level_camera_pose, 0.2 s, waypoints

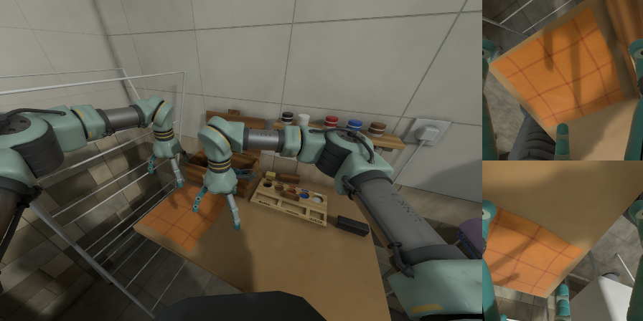R -59 400 341, -2 100 -4, -42 -5 -91, 142, tips 0 -82 147, 71 41 146, -71 41 146. L -265 379 502, -8 99 7, 42 -3 91, 142, tips 0 82 147, 71 -41 146, -71 -41 147. Base. Head -3 33. Camera 534, 0 55 83, 100 0 0
R485600335498600496458495409142t500500500i500500500m500500500 L434595375492599507542497591142t500500500i500500500m500500500 B500500500 E500500

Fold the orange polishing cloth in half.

R481602335497600495458494409142 L430597373493600504542499591142
